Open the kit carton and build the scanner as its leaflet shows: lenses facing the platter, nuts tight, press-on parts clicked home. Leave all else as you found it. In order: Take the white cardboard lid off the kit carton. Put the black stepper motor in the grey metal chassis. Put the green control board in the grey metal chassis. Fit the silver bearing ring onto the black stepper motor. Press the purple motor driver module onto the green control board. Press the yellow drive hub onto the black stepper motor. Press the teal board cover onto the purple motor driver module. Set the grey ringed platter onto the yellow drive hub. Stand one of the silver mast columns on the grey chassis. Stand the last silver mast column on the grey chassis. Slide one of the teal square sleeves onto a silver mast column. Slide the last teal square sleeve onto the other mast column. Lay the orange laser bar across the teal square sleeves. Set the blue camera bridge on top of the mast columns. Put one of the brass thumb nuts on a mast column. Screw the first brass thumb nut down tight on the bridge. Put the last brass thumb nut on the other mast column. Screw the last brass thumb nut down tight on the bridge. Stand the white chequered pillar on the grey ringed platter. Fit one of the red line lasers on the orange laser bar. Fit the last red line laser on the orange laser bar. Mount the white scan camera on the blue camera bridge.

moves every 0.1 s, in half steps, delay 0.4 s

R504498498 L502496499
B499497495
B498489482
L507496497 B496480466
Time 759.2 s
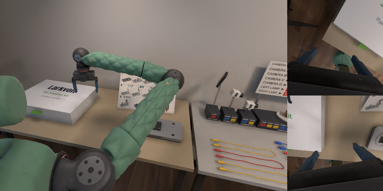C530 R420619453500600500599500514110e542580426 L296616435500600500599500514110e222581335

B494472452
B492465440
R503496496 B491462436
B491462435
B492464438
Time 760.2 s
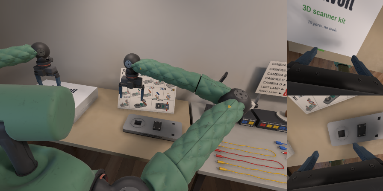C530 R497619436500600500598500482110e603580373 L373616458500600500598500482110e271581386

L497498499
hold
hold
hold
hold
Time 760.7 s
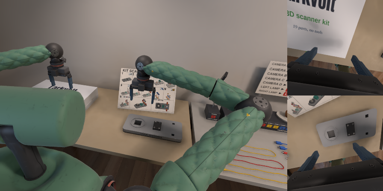C530 R504619433500600500598500479110e609580366 L381616460500600500598500479110e277581391

hold
hold
R528496494502502499500 L492500493500500500470
R558494488505506497500 L482502486
R586492482507508497500 L471504480503500501500
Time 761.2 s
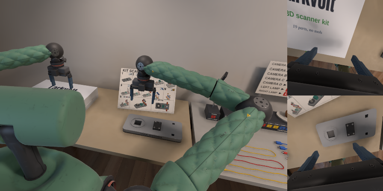C530 R504619433500600500598500479110e609580366 L382616460500600500598500479110e277581391

R601490480509510496500e548516427 L466504478
R605492480508510494500e546516423 L461506478502500499500
R603492480508510494500e542520425 L461508478502500499500
R606492481508512494500e540524424 L459510479502500499500
R608490481510512493500e535522424 L462508480502498499500
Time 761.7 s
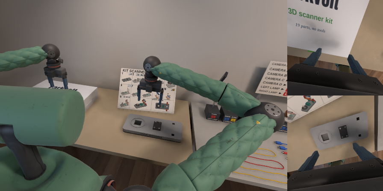C530 R517618431502600504597499474110e615583358 L376617457500600501598500479080e274584388

R610490480509510491500 L461508478503498501500
R607490479507510492500 L463508478503500501500
R607492479507512492500 L461508478
R608492481508512494500e521524431 L461508478502500499500
R608492481507510492500e519522432 L461510478
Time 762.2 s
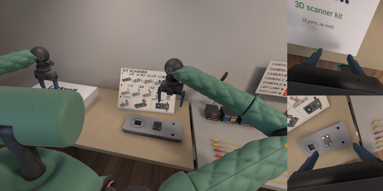C530 R546616427508599512593496464110e627587335 L366620452501600503598499479080e267592378

R609490478507510492500e515526438 L461512478503500501500
R603490480507512492500e511520444 L463512482
R603492480507512492500 L463516482502500499500
R606490481508512489500 L466520483
R607490479508510489500 L466522483503498501500
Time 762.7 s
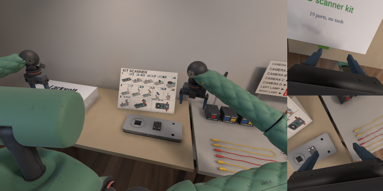C530 R578614421517597518589493454110e635596310 L354624446501600505598500479080e259603366

R607490479507510490500 L469526486503498501500
R607490479507512490500 L472532487
R605490480507512490500 L477536489502500499500
R605490480507512490500 L481538491
R605490480507512490500 L487540495502500499500
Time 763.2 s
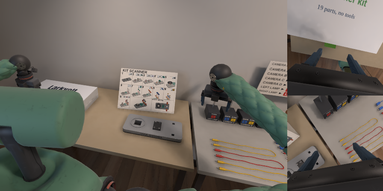C530 R606612416526594522583490445110e638603294 L345630442501600507598500480080e255612357

R605490480507512490500 L490542498
R593492481505510491500 L497542499
R576492484505508491500 L501540502
R557492489504506494500 L498536501
R538492491503506496500 L498524501
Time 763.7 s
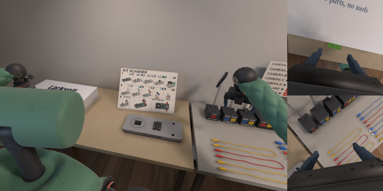C530 R633610412535591524576488436110e638607285 L340640440502600508598500480080e253618351

R519494493 L497512499
L499502498
hold
hold
hold
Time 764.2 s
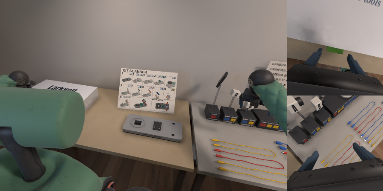C530 R649609409541588524571486431110e638610280 L340650441502600508598500480080e253620348

hold
R498496496 L499496498
R498494496
L499496498
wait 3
L497510499
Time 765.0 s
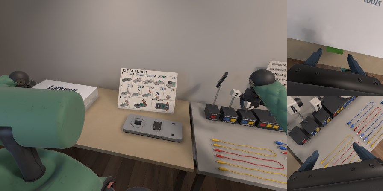C530 R649609409541588524571486431110e638610280 L340649441502600508598500480080e253620348

L498524501
L498528501
L498524501
L498518501
L500512500
hold
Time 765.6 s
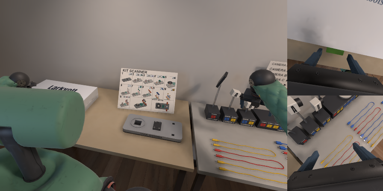C530 R649609409541588524571486431110e638610280 L340653441502600508598500480080e253620348

L499500498
hold
hold
L499498498502500499477
hold
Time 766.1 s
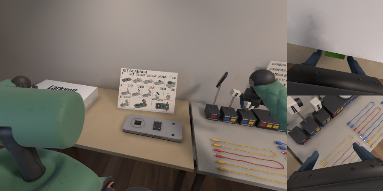C530 R649609409541588524571486431110e638610280 L340657442502600508598500480080e253620348

hold
hold
L497494499
L498480501
L500460504503500501500
L501430511506500499500
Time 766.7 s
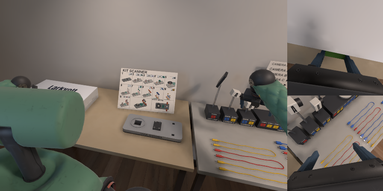C530 R649609409541588524571486431110e638610280 L340657442502600509598500480060e252621347

L502406519510500498500
L503392525510500498500
L505392531510500498500
L506398537510500498500
L509398542510500498500e518450544
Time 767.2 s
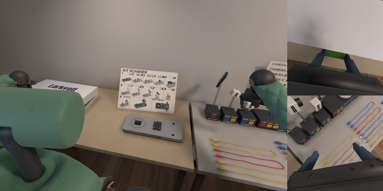C530 R649609409541588524571486431110e638610280 L341643444502599512598501480060e253618350

L510398550510500498500e520440548
L511396557510500498500
L512402563510500498500
L512414563511500499500
L514418568511500499500
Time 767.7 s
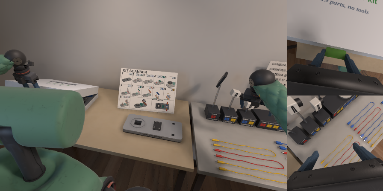C530 R649609409541588524571486431110e638610280 L342620452504598518598500480060e256610358

L515420575510500498500e537434551
L516426576510500498507
L516430581513500499500
L517436585511500499500
L517440589510500498500e550446554
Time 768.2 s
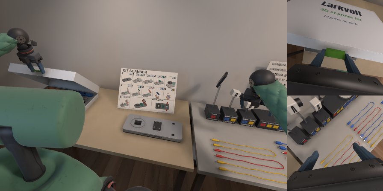C530 R649609409541588524571486431110e638610280 L346594472506597526598500480060e264591374

Re500492504 L518446591510498498500e551448553
L518452595512498497500e555456556
L519458597512498497500e557462557
L520464599510498498500e563464559
L520472599510498498500e564468561
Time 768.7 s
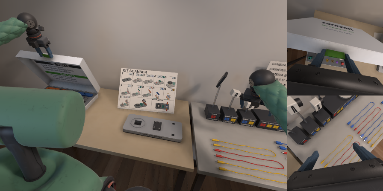C530 R649609409541588524571486431110e638610280 L351579494506594532598500479060e274579385

L520476603513500499500e567476564
L520484603513500499500e569480563
L520490603510500498500e575482562
L521498603510500498500
L520504603511500499500
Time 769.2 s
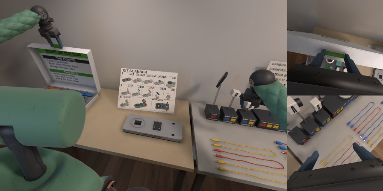C530 R650609409541588524571486431110e638609279 L357570521508592539598500480060e289569399

L516508587510500498500
L514510573508500498500e564504547
L509508553506500499500e553502537
L505506535
L499502516504498500500
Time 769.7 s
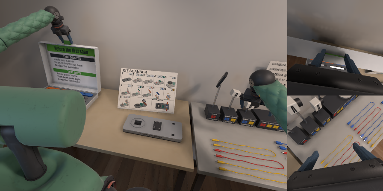C530 R650609409541588524571486431110e638609279 L362569549509588546598500480060e307565414

L497500504
hold
L497498499
L497498499500500500510
L497498499500500500508
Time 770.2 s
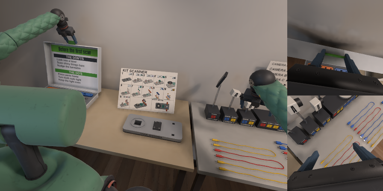C530 R650609409541588524571486431110e638609279 L365571560510587549598500480060e315565421

hold
hold
L496494495
L494480487
L494462474
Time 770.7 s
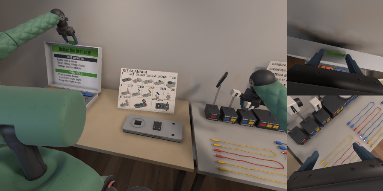C530 R650609409541588524571486431110e638609279 L365571560510587549598500480068e316565421

L495448452498500501500
L498452435494500501500e492478484
L508494428490500502500e483490482
L519544427488500503500
L523578436486500502500
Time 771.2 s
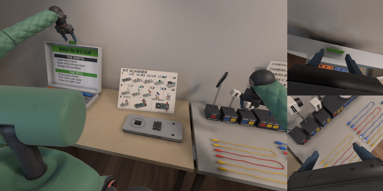C530 R650609409541588524571486431110e638609279 L364566557510587549598500480068e315564420

L524586443486500502500
L526588442486500502500e479526497
L527584439486500502500e480524494
L526580437486500502500e484524499
L527584439486500502500e487526501
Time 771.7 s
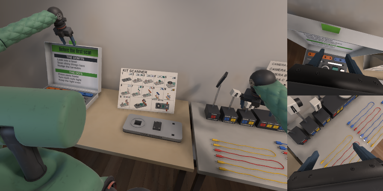C530 R650609409541588524571486431110e638609279 L369573539508591541598501480068e306564413

L526582442485500500500e490526502
L528586441485500500500e492528506
L526584442486500502500e492528506
L525582440486502502500e494526507
L526582437486502502500e496522506
